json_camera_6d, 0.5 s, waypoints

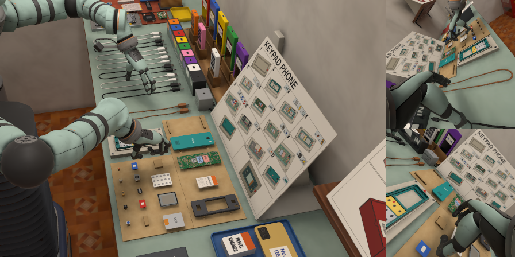R -113 76 1224, -4 73 69, 96 -16 22, 29, tips 13 11 92, 13 69 92, 5 36 62. L -168 -135 1415, -3 74 67, -75 -46 47, 81, tips 13 10 103, 18 -89 104, 3 -90 105. Base. Camera 922, 4 -74 -67
{"right": {"position": [-0.113, 0.076, 1.224], "rotation": [-0.269, -0.668, 0.693, 0.962, -0.157, 0.222], "gripper": 0.029, "thumb": [0.013, 0.011, 0.092], "index": [0.013, 0.069, 0.092], "middle": [0.005, 0.036, 0.062]}, "left": {"position": [-0.168, -0.135, 1.415], "rotation": [-0.655, 0.488, -0.576, -0.755, -0.458, 0.470], "gripper": 0.081, "thumb": [0.013, 0.010, 0.103], "index": [0.018, -0.089, 0.104], "middle": [0.003, -0.090, 0.105]}, "base": [0.000, 0.000, 0.000]}

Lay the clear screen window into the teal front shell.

{"right": {"position": [-0.071, 0.149, 1.152], "rotation": [-0.223, -0.688, 0.691, 0.974, -0.127, 0.187], "gripper": 0.031, "thumb": [0.013, 0.010, 0.092], "index": [0.013, 0.069, 0.092], "middle": [0.005, 0.036, 0.062]}, "left": {"position": [-0.168, -0.135, 1.415], "rotation": [-0.655, 0.488, -0.577, -0.755, -0.458, 0.470], "gripper": 0.081, "thumb": [0.013, 0.010, 0.103], "index": [0.018, -0.089, 0.104], "middle": [0.003, -0.090, 0.105]}, "base": [0.000, 0.000, 0.000]}
